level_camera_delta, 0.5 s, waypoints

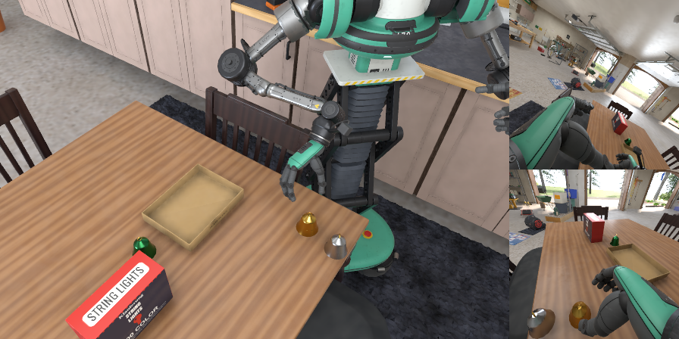R 147 808 685, 16 85 -50, -96 1 -29, 68, tips 15 5 125, 21 88 125, 4 88 125, -12 89 122, -28 91 109. L 512 513 692, -94 33 5, 10 13 99, 96, tips 15 12 123, 21 -106 124, 4 -106 125, -13 -107 122, -28 -104 102. Camera 1836, 1 72 69, 100 -1 0

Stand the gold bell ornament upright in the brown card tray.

R498505496500501500501t500500500i500500500m500500500r500500500l500500500 L500500500
